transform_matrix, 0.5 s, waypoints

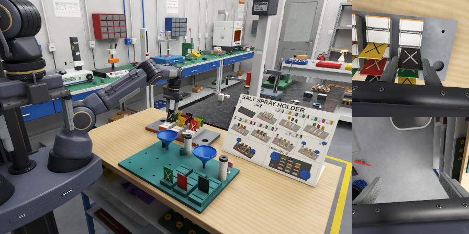R 376 -29 381, 0 0 -100, 0 100 0, 110. L 48 753 115, 1 -17 -99, -100 -9 0, 44. Base. Camera 869 -176 601, -60 70 -39, 76 65 0
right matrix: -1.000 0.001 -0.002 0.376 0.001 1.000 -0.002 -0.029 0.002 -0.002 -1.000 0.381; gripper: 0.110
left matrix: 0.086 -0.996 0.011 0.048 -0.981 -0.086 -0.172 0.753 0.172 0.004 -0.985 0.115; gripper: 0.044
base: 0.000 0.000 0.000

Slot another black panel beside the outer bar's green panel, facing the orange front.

left matrix: 0.081 -0.997 0.014 0.051 -0.982 -0.082 -0.172 0.744 0.172 0.000 -0.985 0.092; gripper: 0.034
base: 0.000 0.000 -0.001
